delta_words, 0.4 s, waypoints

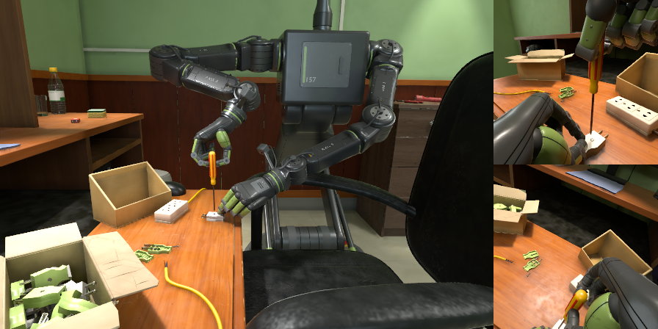R -89 200 757, 5 94 -34, -99 -1 -17, 6, tips 17 29 107, 19 55 108, 7 44 64, -10 42 57, -22 41 52. L -58 315 749, -67 73 12, 48 31 82, 0, tips 18 -37 120, 19 -49 124, 6 -45 63, -10 -43 56, -22 -42 51. Camera 342, 0 24 97, 100 -1 0

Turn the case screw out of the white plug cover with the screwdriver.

R left 3 down 2 away 3 tipaway 0 close 6t500502498i502494497m500500500r500500500l500500500 L right 1 down 2 tipaway 0t498501501i500503499m500501501r499500500l500500500
